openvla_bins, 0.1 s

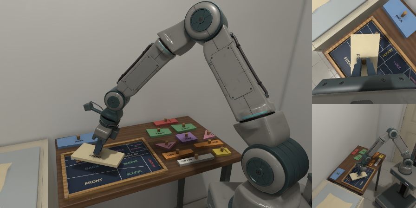R -212 167 831, -39 83 40, 17 -36 92, 14. Base. Camera 554, 2 -93 -36

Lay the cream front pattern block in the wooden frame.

128 133 116 128 100 115 0 128 128 128
